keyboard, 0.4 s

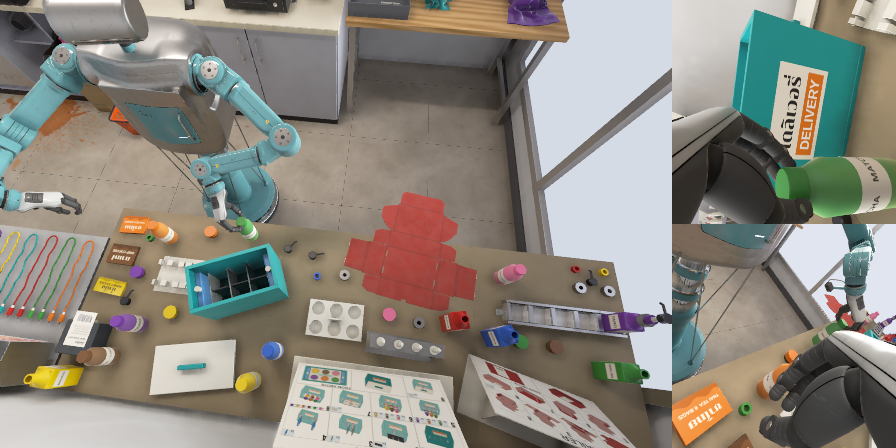R -904 943 439, 1 100 1, 97 -1 26, 16, tips 15 31 124, 21 62 125, 4 62 125. L -355 1025 430, 53 84 -9, 9 5 99, 30, tips 16 -24 124, 21 -69 125, 4 -69 125. Base. Camera 1205, -1 93 38, 100 1 0

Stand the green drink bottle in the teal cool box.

L> r87 s1 e7 x15 thumb 0 -2 -2 index -1 2 -1 middle 0 1 0
